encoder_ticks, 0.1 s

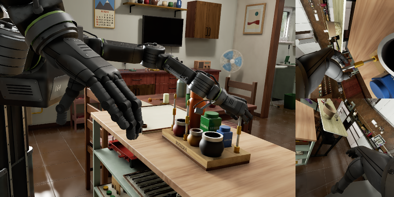R joints 71 115 -56 133 87 -64 35, 355 -424 313, 2 1 -100, 98 -18 1, 81, tips 13 -17 100, 18 95 101, 3 95 102, -10 96 99, -24 93 82. L joints 86 31 -103 83 25 -58 25, 693 177 166, 46 62 -63, -79 61 2, 24, tips 12 -21 104, 20 -58 105, 5 -57 105, -9 -34 52, -18 -33 47. Torso joints 796. Base. Camera 458 -749 426, -11 97 -21, 99 12 4
2859,3357,1410,3561,3037,1316,2451,81,13,-17,100,18,95,101,3,95,102,-10,96,99,-24,93,82,3025,2397,877,2997,2338,1385,2330,24,12,-21,104,20,-58,105,5,-57,105,-9,-34,52,-18,-33,47,796,0,0,2048

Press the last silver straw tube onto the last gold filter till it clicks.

2859,3359,1404,3564,3033,1322,2453,81,13,-17,99,18,95,100,3,96,102,-10,95,99,-24,93,82,3105,2417,896,3040,2427,1345,2268,24,12,-21,104,20,-58,105,5,-57,105,-9,-34,54,-18,-33,48,798,0,0,2048
